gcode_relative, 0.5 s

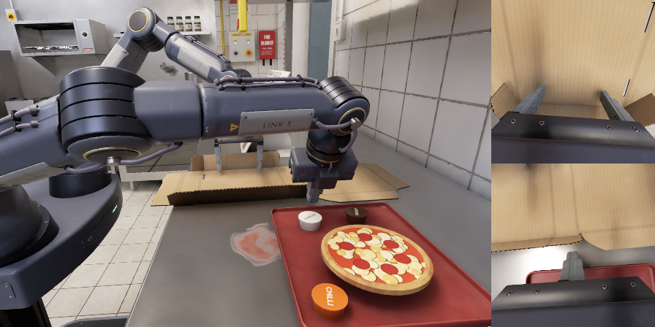R 668 -115 908, -1 45 -89, 100 1 0, 0. L 524 100 903, 0 0 -100, -100 0 0, 100. Base. Camera 511 -633 1170, 4 94 -33, 100 -5 -4

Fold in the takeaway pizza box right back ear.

T1 G91 G1 X-0.1 Y48.4 Z1.8 A0.0 B0.1 C1.0 S0.0
T2 G91 G1 X-0.8 Y0.1 Z-14.3 A0.0 B0.1 C1.0 S100.4
